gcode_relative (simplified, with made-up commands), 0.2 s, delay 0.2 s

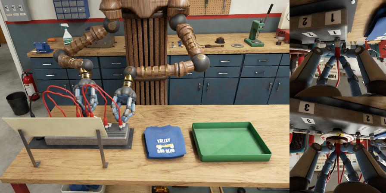R 741 -315 171, 82 13 -56, 26 78 57, 22, tips 0 -26 179, 26 0 179, 6 16 177, -11 -7 176. L 782 -124 136, 82 -15 -56, -26 77 -59, 20, tips 0 26 179, 25 0 179, 6 -14 176, -13 5 176. Base. Camera 1666 50 787, -86 -4 -51, -3 100 -3

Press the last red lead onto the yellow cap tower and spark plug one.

T1 G91 G1 X0.0 Y0.0 Z0.0 A0.0 B0.0 C0.0 S24.3
T1 M100 (thumb) 0.0 -1.4 0.0
T1 M100 (index) 1.3 0.0 -0.1
T1 M100 (middle) 8.5 17.5 9.3
T1 M100 (ring) -15.4 -9.5 8.5
T2 G91 G1 X-0.5 Y0.2 Z0.0 A0.0 B0.0 C0.0 S21.9
T2 M100 (thumb) 0.0 1.4 0.0
T2 M100 (index) 1.3 0.0 -0.1
T2 M100 (middle) 8.7 -16.5 8.9
T2 M100 (ring) -16.1 8.9 9.0
